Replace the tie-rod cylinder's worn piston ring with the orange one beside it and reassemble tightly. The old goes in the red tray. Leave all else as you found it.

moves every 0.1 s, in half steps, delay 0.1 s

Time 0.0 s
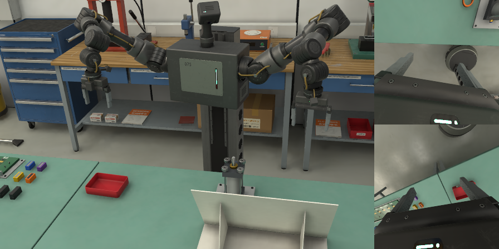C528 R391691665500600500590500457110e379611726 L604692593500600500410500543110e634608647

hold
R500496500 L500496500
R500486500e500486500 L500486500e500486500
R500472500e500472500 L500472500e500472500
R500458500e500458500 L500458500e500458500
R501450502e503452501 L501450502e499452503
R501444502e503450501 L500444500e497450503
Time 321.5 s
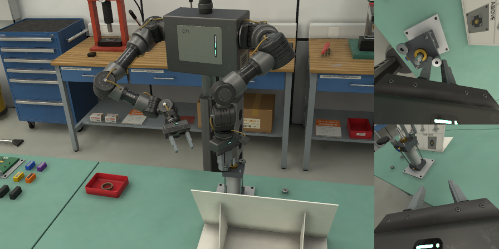C528 R484726619531550419407500464058e398672677 L522717568499600500421500439023e570615591

hold
L502502499499498498510
L501502497499498498506
hold
L502502499500500500500
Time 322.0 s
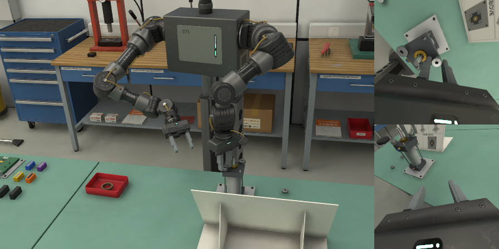C528 R484726619531550419407500464058e398672677 L522717568500600500419500441031e569615591

L500500500500492500500
L500496500500454500500
L498496501500410500500
L500496500500382500500
L500500500500376500500
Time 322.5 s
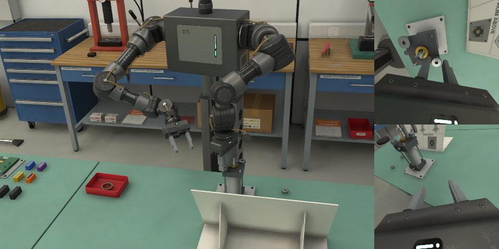C528 R484726619531550419407500464058e398672677 L522717568500600500447500415029e570617591

L500500500498376501500
L501500502498376501500
L500498500500374500500
L500500500500376500500e502516499
L500500500500376500500e500504500
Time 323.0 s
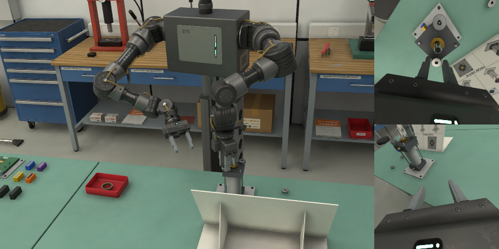C528 R484726619531550419407500464058e398672677 L522717568500600500547500412029e573623590

L501500502500376500500
L500500500500376500500e500498500
L500500500500376500500e494496501
L500500500500376500500
L499500503500376500500e500502500
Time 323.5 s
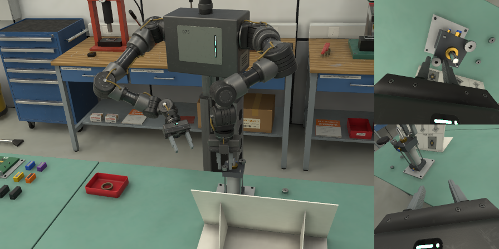C528 R484726619531550419407500464058e398672677 L522717567500600500600500495029e573624590

L501502502500376500500e500500500
L500498500500376500500e498492501
L500498500500374500500
L500500500500374500500e500498500
L500500500500374500500
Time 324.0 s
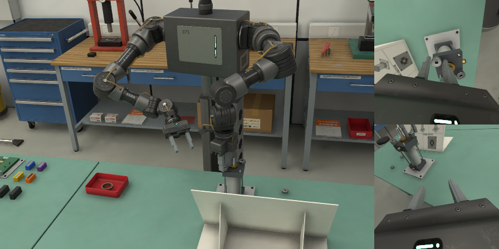C528 R484726619531550419407500464058e398672677 L522717568500600500554500584029e573624590

L500500500500376500500e500496500
L501500502500376500500e500500500
L500498500500376500500e500492500
L498500501500376500500e502498499
L500500500500384500500
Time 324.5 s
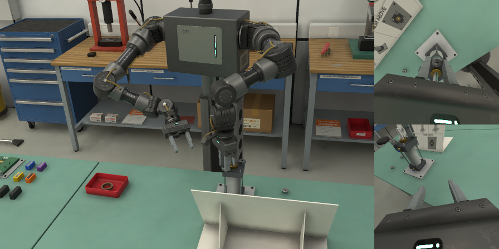C528 R484726619531550419407500464058e398672677 L522717568500600500455500589029e573624590

L500500500500422500500
L500500500500466500500
L500500500
L500498500500500500471
hold
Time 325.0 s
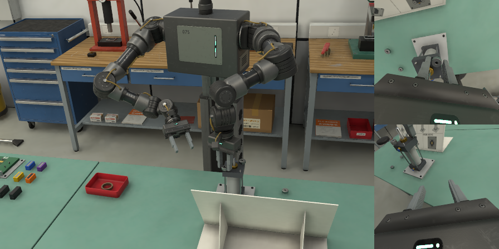C528 R484726619531550419407500464058e398672677 L522717568500600500420500561029e573625590

hold
hold
L500500500500508500500
L500500500500546500500
L500500500500590500500e492478501
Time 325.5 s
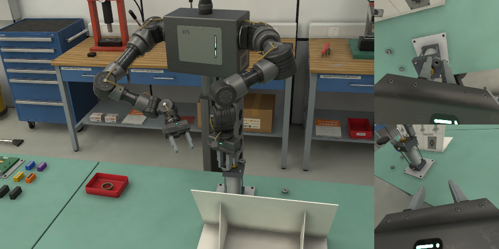C528 R484726619531550419407500464058e398672677 L522717568500600500423500564023e573625590

L500500500500618500500
L500500500500624500500
L500500500500624500500
L500500500500624500500
L500500500500624500500e488474503
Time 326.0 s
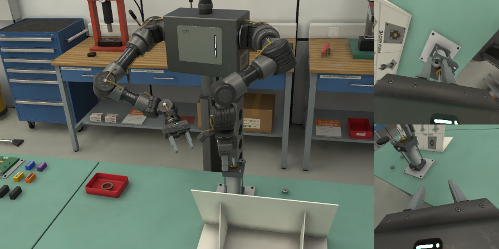C528 R484726619531550419407500464058e398672677 L522717568500600500509500600023e572621591

L500500500500624500500
L500500500500626500500e492488501
L500500500499624498500e500500500
L500500500500626500500
L500500500500624500500e500502500
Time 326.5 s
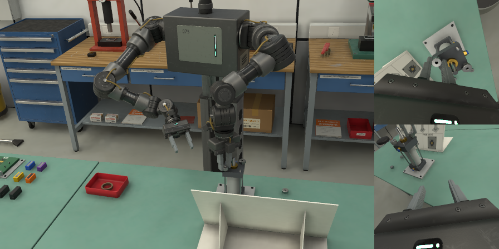C528 R484726619531550419407500464058e398672677 L522717568500600500590500543023e571617591

L500500500500624500500
L500500500500624500500e502506499
L500500500499626498500
L500500500500624500500e502504499
L500500500500624500500
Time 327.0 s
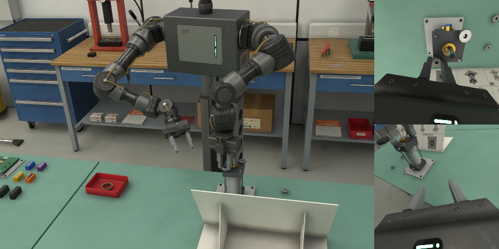C528 R484726619531550419407500464058e398672677 L522717568500600500583500444023e570617591

L500500500500624500500e502506499
L500500500500626500500
L500500500500624500500e502506499
L500500500500624500500
L500500500500624500500e502504499
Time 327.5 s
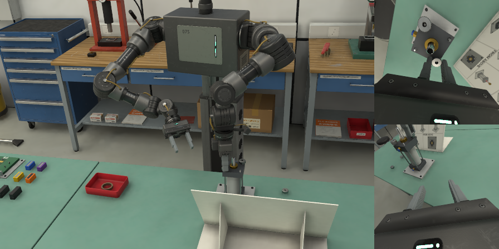C528 R484726619531550419407500464058e398672677 L522717568500600500493500400023e570616591

L500500500500626500500
L500500500500618500500
L500500500500580500500
hold
hold
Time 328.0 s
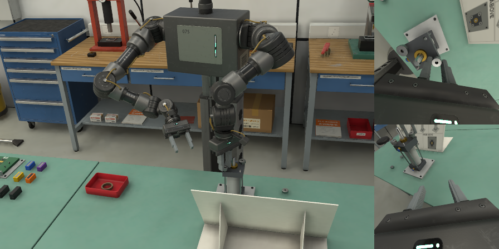C528 R484726619531550419407500464058e398672677 L522717568500600500420500440023e569615591

hold
L500500500500500500510
L500500500500500500506
hold
hold
hold
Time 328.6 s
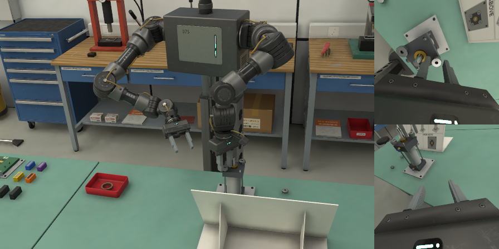C528 R484726619531550419407500464058e398672677 L522717568500600500419500441029e569615591

hold
L500500500500492500500
L500498500500454500500
L500498500500410500500
L500498500500382500500
L500500500500376500500
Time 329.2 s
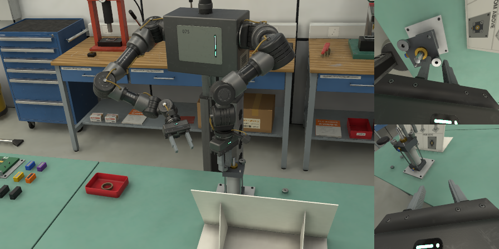C528 R484726619531550419407500464058e398672677 L522717568500600500439500421029e570616591

L500500500500376500500
L500500500500376500500
L501500502500376500500
L501500502500376500500
L500500500499376498500e502504499
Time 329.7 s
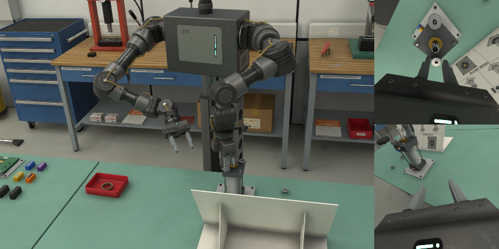C528 R484726619531550419407500464058e398672677 L522717567500600500527500404029e573623590

L500500500499376498500
L498498501500376500500e498496501
L498500501500376500500e502498499
L500500500500376500500e500492500
L500500500500376500500e496496500
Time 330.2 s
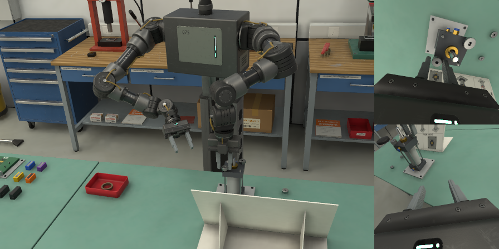C528 R484726619531550419407500464058e398672677 L522717568500600500599500485029e573624590

L501500502500374500500
L500498500500376500500e498502501
L503502501500376500500e498500501
L500498500500376500500e498492501
L498498501500374500500
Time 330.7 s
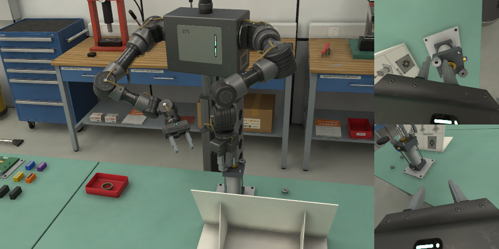C528 R484726619531550419407500464058e398672677 L522717568500600500563500577029e573624590

L501502502500376500500e498502501
L500500500500376500500
L500498500500376500500e500496500
L500500500500374500500e500498500
L500498500500374500500e500494500
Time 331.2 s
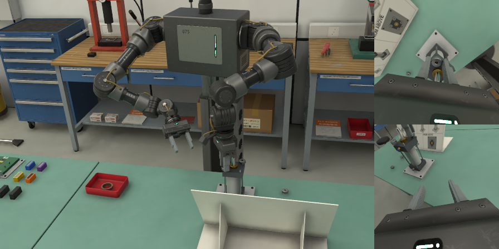C528 R484726619531550419407500464058e398672677 L522717568500600500475500597029e573625590

L501500502500376500500e498504501
L500500500500384500500
L500502500500424500500
L500500500500466500500
hold
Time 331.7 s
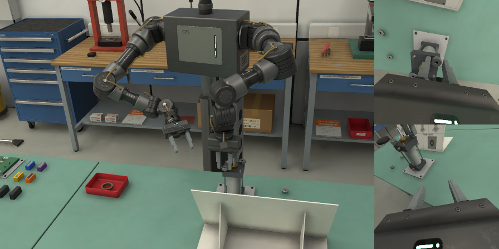C528 R484726619531550419407500464058e398672677 L522717568500600500404500527029e574626590

L500498500500500500471
hold
hold
hold
L500500500500508500500
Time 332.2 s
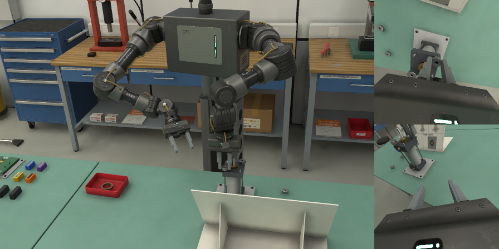C528 R484726619531550419407500464058e398672677 L522717568500600500403500523023e574626590

L500500500500546500500e500484500
L500500500500590500500
L500500500500618500500
L500500500500624500500
L500500500500624500500e490474502
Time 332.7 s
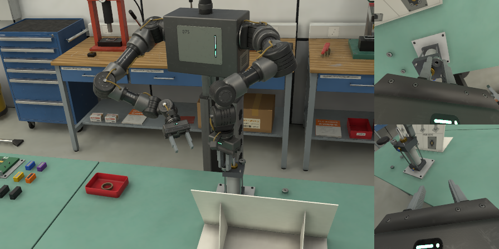C528 R484726619531550419407500464058e398672677 L522717568500600500432500574023e573623590

L500500500500624500500
L500500500500624500500
L500500500500624500500
L500500500500624500500
L500500500500624500500e494498501
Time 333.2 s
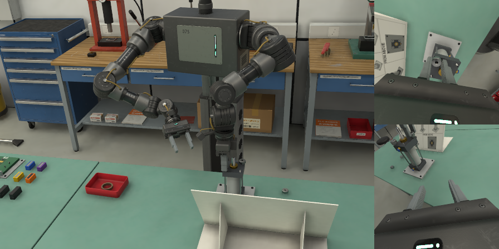C528 R484726619531550419407500464058e398672677 L522717568500600500529500596023e571618591

L500500500500626500500
L500500500500624500500e502506499
L500500500499624498500
L500500500499626498500e502504499
L500500500500626500500
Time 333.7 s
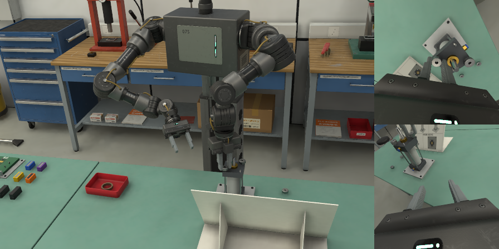C528 R484726619531550419407500464058e398672677 L522717568500600500597500524023e570617591

L500500500500624500500e502506499
L500500500500624500500
L500500500500626500500e502506499
L500500500500626500500
L500500500500624500500e502504499
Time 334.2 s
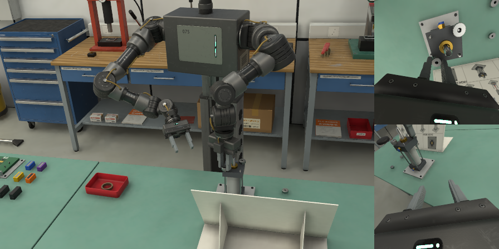C528 R484726619531550419407500464058e398672677 L522717568500600500569500428023e570617591

L500500500500624500500
L500500500500622500500e502504499
L500500500500624500500
L500500500500624500500e500502500
L500500500500626500500
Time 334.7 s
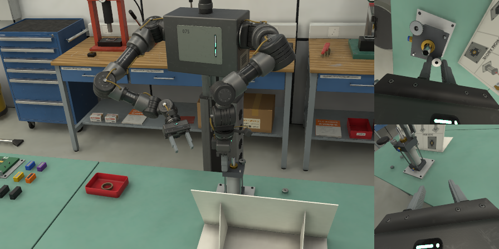C528 R484726619531550419407500464058e398672677 L522717568500600500473500404023e570617591

L500500500500618500500
L500500500500578500500
L500500500500534500500
hold
hold
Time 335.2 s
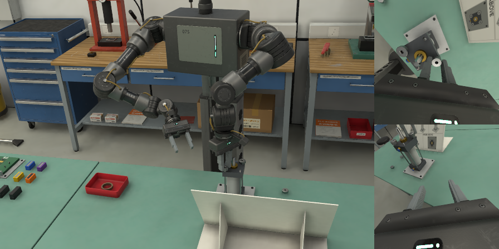C528 R484726619531550419407500464058e398672677 L522717568500600500419500441023e569615591

L500500500500500500510
L500500500500500500506
hold
hold
L500500500500492500500
L500498500500454500500
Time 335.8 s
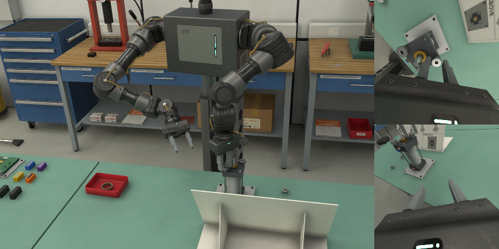C528 R484726619531550419407500464058e398672677 L522717568500600500419500441029e569614591

L500498500500410500500
L500498500500384500500
L500500500500376500500
L500500500500376500500
L500500500500376500500
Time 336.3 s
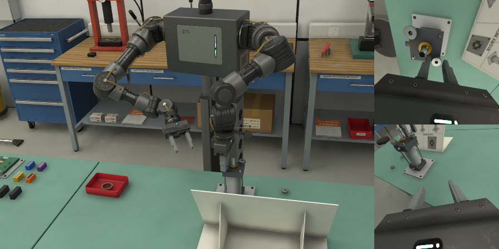C528 R484726619531550419407500464058e398672677 L522717568500600500476500403029e571619591

L501500502500376500500
L500498500500374500500
L500500500499374498500e504508498
L500500500499376498500
L499500503500376500500e498496501
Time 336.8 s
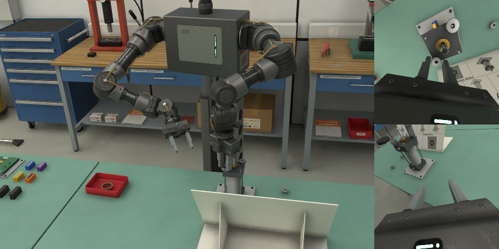C528 R484726619531550419407500464058e398672677 L522717567500600500572500430029e574624590

L499500503500376500500e500498500
L500498500500376500500e500498500
L500498500500376500500e500498500
L500502500500376500500e502500499
L500500500500376500500e500496500
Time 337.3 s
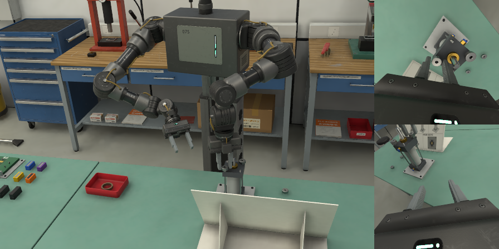C528 R484726619531550419407500464058e398672677 L522717568500600500596500527029e573624590

L500500500500376500500
L500500500500376500500e500496500
L500500500500376500500
L500498500500374500500e498492501
L501500502502374499500
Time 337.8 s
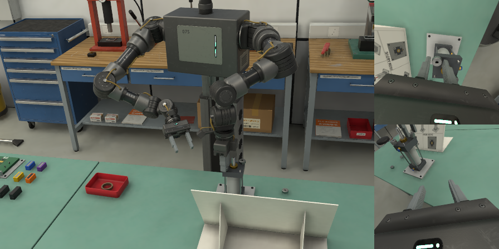C528 R484726619531550419407500464058e398672677 L522717568500600500536500593029e573624590

L500498500500376500500e500496500
L500500500500376500500e502500499
L500500500500376500500e500500500
L501500502500376500500e500502500
L500500500500382500500
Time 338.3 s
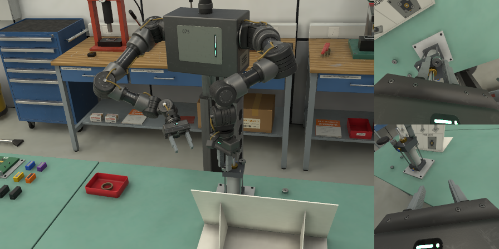C528 R484726619531550419407500464058e398672677 L522717568500600500430500572029e573624590

L500500500500422500500
L500500500500466500500
hold
L501500502500500500471
hold
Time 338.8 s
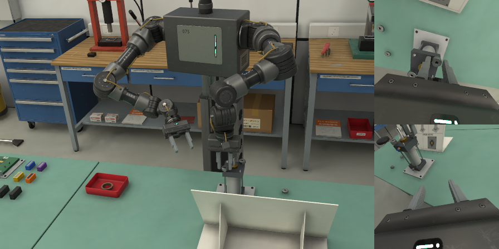C528 R484726619531550419407500464058e398672678 L522717567500600500403500523029e574626590

hold
L500500500
L500500500500508500500
L500500500500546500500e498486501
L500500500500590500500
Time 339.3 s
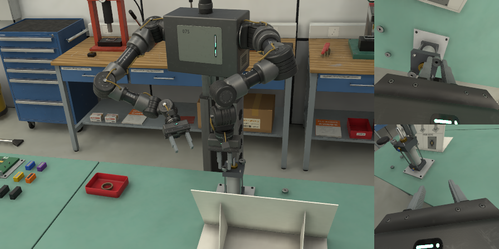C528 R484726619531550419407500464058e398672678 L522717568500600500404500527023e574626590

L500500500500616500500
L500500500500624500500e492476501
L500500500500626500500
L500500500500624500500
L500500500500624500500e486470504
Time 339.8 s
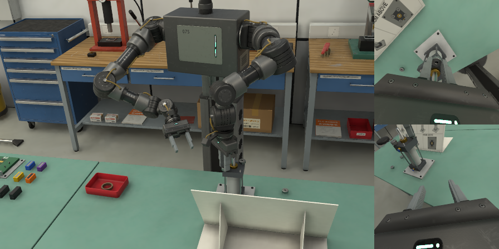C528 R484726619531550419407500464058e398672677 L522717568500600500468500595023e572620591

L502500499500624500500e488478503
L502500499500626500500e496488502
L502500499500626500500e500502500
L502500499500626500500
L502500499500624500500e496502500
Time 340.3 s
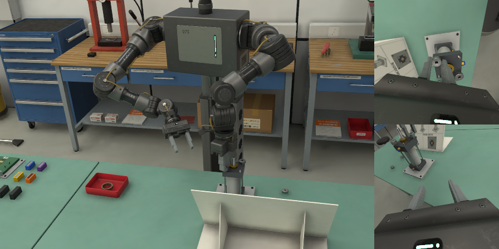C528 R484726619531550419407500464058e398672677 L522717568500600500566500575023e570617591

L502500499499622498500
L500500500500624500500e504508498
L499500498500624500500
L499500498500624500500e502506499
L499500498498624501500
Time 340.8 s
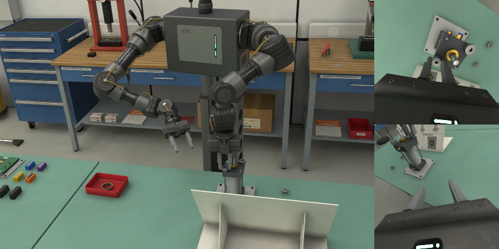C528 R484726619531550419407500464058e398672678 L522717568500600500598500482023e570617591

L499500498498624501500e504500500
L499500498500626500500
L499500498500624500500e502504499
L499500498500626500500
L500500500500626500500e502506499
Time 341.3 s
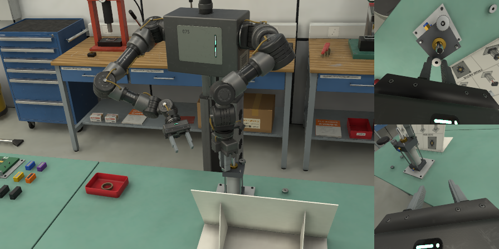C528 R484726619531550419407500464058e398672677 L522717568500600500534500406023e570616591

L500500500500624500500
L500500500500622500500e506504499
L500500500500624500500
L500500500500618500500
L500500500500580500500
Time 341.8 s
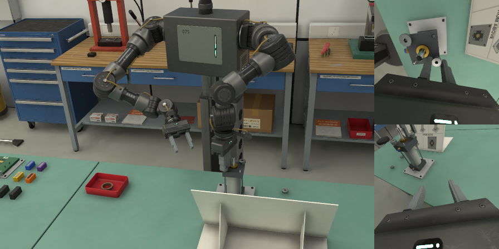C528 R484726619531550419407500464058e398672677 L522717568500600500437500423023e570617591

L500500500500536500500
hold
hold
L500500500500500500510
L500500500500500500506
hold
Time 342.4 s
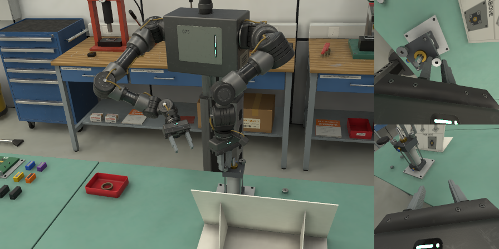C528 R484726619531550419407500464058e398672678 L522717568500600500419500441023e569615591

hold
L500500500500492500500
L498498501500454500500
L498498501500410500500
L501498502500382500500
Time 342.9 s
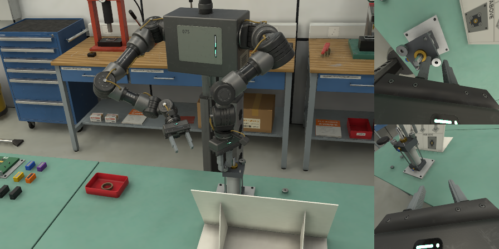C528 R484726619531550419407500464058e398672677 L522717568500600500426500433029e569615591

L502500499500376500500
L502500499500376500500
L500500500500376500500
L501500502500376500500
L501500502500376500500
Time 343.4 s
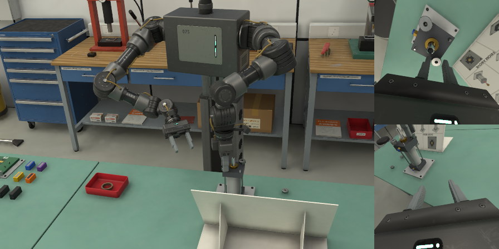C528 R484726619531550419407500464058e398672677 L522717568500600500517500401029e572622591

L500500500500376500500e500506500
L500500500500376500500
L498498501499376498500e496500500
L501500502500376500500e498498501
L500500500500376500500
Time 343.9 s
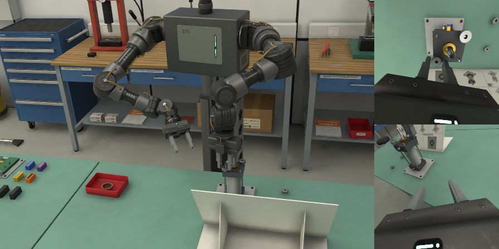C528 R484726619531550419407500464058e398672678 L522717568500600500594500465029e573625590

L500500500500376500500e500496500
L500500500500376500500
L500498500499376498500e494492501
L501500502500376500500
L498498501500376500500e498490501
